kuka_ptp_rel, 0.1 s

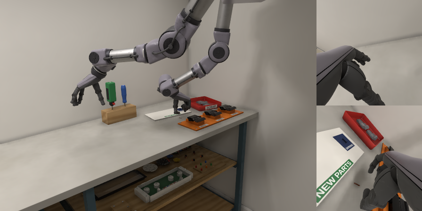R joints 0 1 60 -22 -91 137, 255 -365 832, -9 6 -99, -69 -72 2, 24, tips 15 20 109, 23 75 110, 5 44 74, -11 40 66, -27 38 59. L joints 29 -15 55 160 49 -169, 624 5 997, 0 0 -100, -100 0 0, 96, tips 15 12 123, 26 -105 124, 5 -106 125, -16 -106 122, -40 -102 103. Torso joints 788. Base. Camera 114 1005 1298, 19 -94 -29, -98 -19 -3

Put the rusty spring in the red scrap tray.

R: PTP_REL {A1 0.41, A2 0.04, A3 -0.84, A4 0.02, A5 0.44, A6 0.15}
R: GRIP(9.9)
R: SET_thumb({thumb_x -0.3, thumb_y 3.1, thumb_z -0.2})
R: SET_index({index_x -0.2, index_y -2.8, index_z 0.0})
L: PTP_REL {A1 0.11, A2 0.01, A3 -0.13, A4 -0.01, A5 -0.04, A6 0.04}
